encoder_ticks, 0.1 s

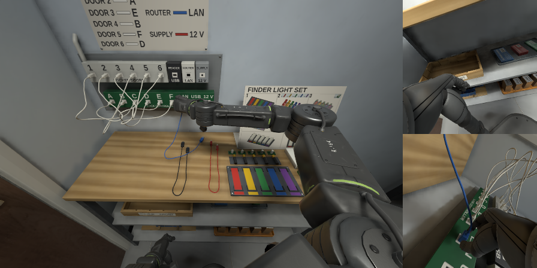R joints 90 51 -93 106 10 -43 1, 674 -192 1036, 89 -41 -21, 42 91 0, 9, tips 14 25 104, 13 55 106, 6 37 53, -9 36 48, -19 35 43. L joints -29 3 -26 126 0 -68 23, 265 17 661, -23 -32 -92, -97 13 20, 81, tips 13 10 103, 18 -89 104, 3 -90 105, -11 -90 102, -24 -88 86. Torso joints 646. Base. Head -24 40. Camera 130 -36 1326, 70 -31 -64, -41 -91 0
3067,2623,991,3249,2157,1563,2060,9,14,25,104,13,55,106,6,37,53,-9,36,48,-19,35,43,1717,2087,1755,3485,2047,1269,2306,81,13,10,103,18,-89,104,3,-90,105,-11,-90,102,-24,-88,86,646,0,0,2048,1774,2503

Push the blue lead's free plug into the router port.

3101,2684,991,3351,2194,1520,2045,15,13,20,104,13,58,105,6,37,59,-9,34,53,-18,33,48,1717,2087,1754,3486,2046,1269,2307,81,13,10,103,18,-89,104,3,-89,105,-11,-90,102,-24,-88,86,646,0,0,2048,1775,2504
